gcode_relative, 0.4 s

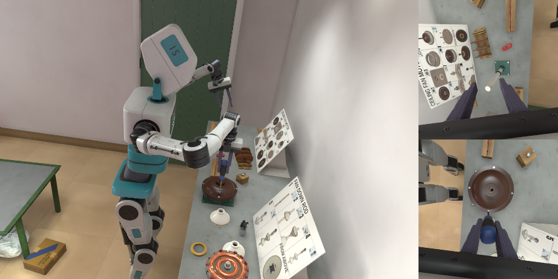R 407 -170 216, 0 0 -100, 100 -9 0, 29. L 423 353 320, 39 11 -91, -92 2 -39, 55. Base. Camera 268 -1362 1024, 4 88 -48, 99 1 11

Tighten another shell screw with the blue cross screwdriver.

T1 G91 G1 X-0.2 Y-0.1 Z1.1 A0.2 B0.2 C38.8 S0.0
